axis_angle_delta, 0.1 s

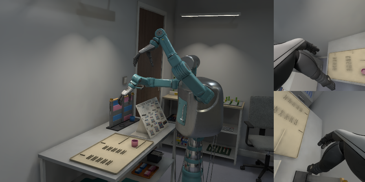R 562 -161 278, 7 -17 -98, 87 50 -2, 68, tips 15 6 125, 21 89 125, 4 89 125. L 479 184 624, 0 0 -100, -100 0 0, 96, tips 15 12 123, 21 -106 124, 4 -106 125. Base. Camera 757 1778 750, -15 -97 -18, -99 14 4

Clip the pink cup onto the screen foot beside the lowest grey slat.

right position: 0.8 5.4 -1.6; rotation: 0.20 -0.14 -0.97 2.1; gripper: 6.9; index: 0.0 0.0 0.0; middle: 0.0 0.0 0.0
left position: 0.0 0.0 0.0
base: 0.0 0.0 0.0
